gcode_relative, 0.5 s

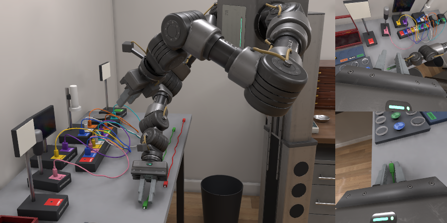R 493 257 23, 28 77 -57, 94 -34 0, 21. L 539 271 342, 45 -54 -71, -77 -64 0, 27. Base. Camera 623 1255 625, -19 -93 -31, -98 20 -2

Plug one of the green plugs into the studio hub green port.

T1 G91 G1 X0.2 Y1.2 Z-2.9 A0.0 B0.0 C0.0 S0.0
